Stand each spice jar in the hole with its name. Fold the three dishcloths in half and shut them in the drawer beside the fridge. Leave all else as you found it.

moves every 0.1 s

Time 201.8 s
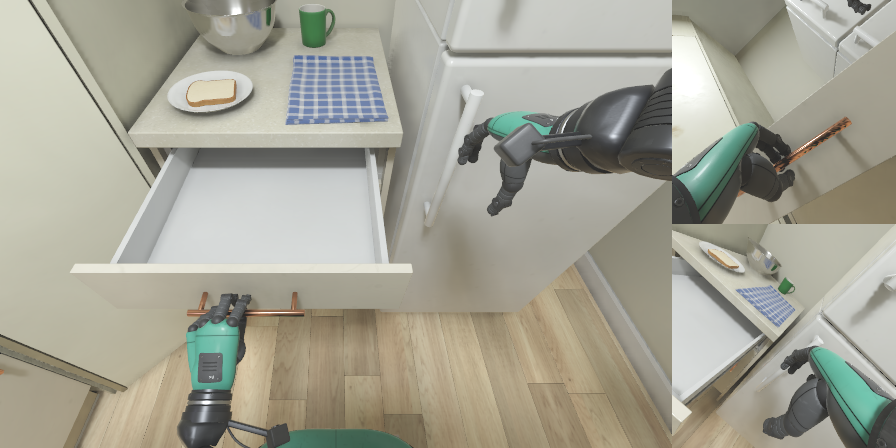C551 R549574329497599517483483597075t515502625i523591626m506592625r490540566l478539559e625534246 L457628304499549587501587451012t515469623i525438626m504444623r490458559l478460553e389582228 E500544

Li499486500m501481503r500501506l500500504
Lt500507501m501487502r500500504l500500503
Li499495499r500499503l500500502
L500499500t501500500i499496499m501498500r500500502
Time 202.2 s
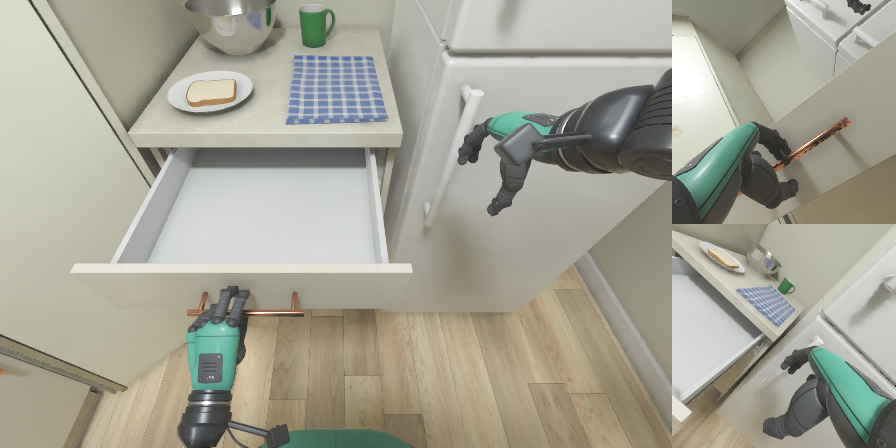C551 R549574329497599517483483597075t515502625i523591626m506592625r490540566l478539559e625534246 L457629303499549587501587451035t514479624i524429625m505428626r490459564l478460558e389582228 E500544

Lr500500502
Lm501500500l500500501
Lr500500501
Li500499501
Ll501501501
Li501499501
Rm500499500 Lt500502501i501497501m500498500
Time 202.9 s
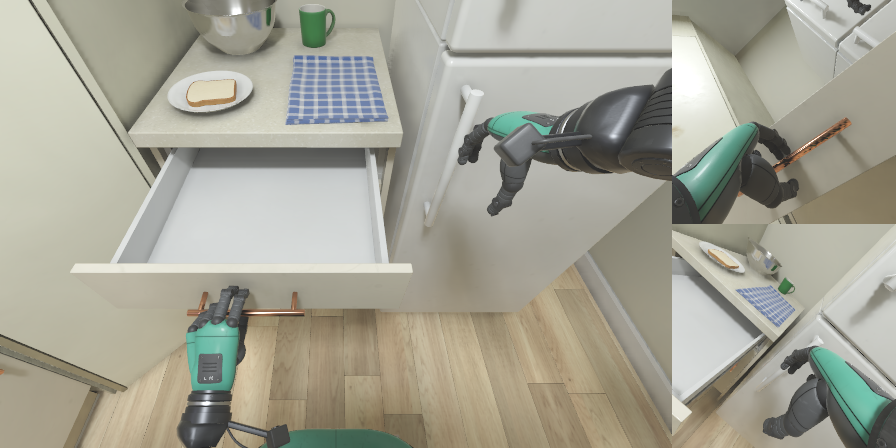C551 R549574329497598517483483597075t515502625i523591626m506592625r490540566l478539559e625534246 L457628303499549587501587451036t515479624i523428625m506428625r490459566l479461560e389582228 E500544

Rt500506500i500495500m500493500 L500497495t500507500i501490500m500492500
R500500501t500511500i500490500m500488500 L500492487499500501500t500508500i501488500m500492500
R500501502499500500500t500511500i500490500m500494500 L501485483499501501500i500493500
R500501502t500503500i500497500m500495500 L503479484i500499500
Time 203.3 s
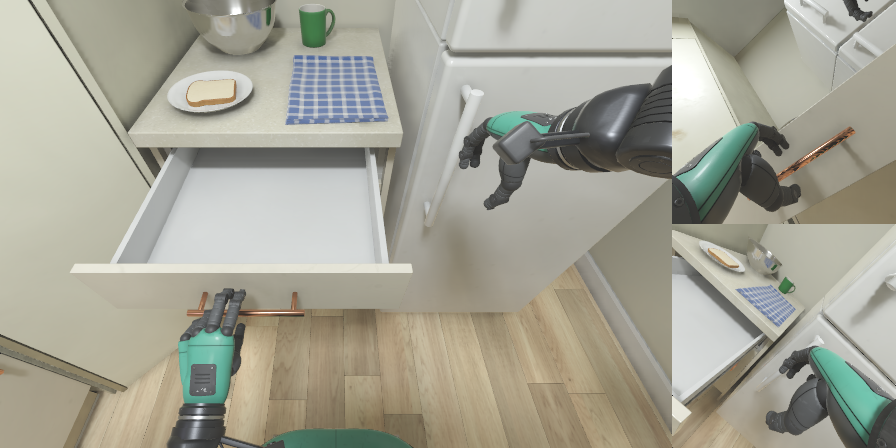C551 R549574330497599516483484597056t515512625i523582626m506583625r490540566l478539559e625534247 L457624298499550587500587450053t515486624i524417626m506420626r490459566l479461560e387579226 E500544

R500501502498500500500t500503500i500498500m500498500 L507472491500502500500i499502500
R500501502m500497500 L510465500500503500500
R500501502499500499500t500499500i501500500m500499500 L511461507499504500500
R500502502498500499500t500501500i500499500m500499500 L511460510499504500500i500501500
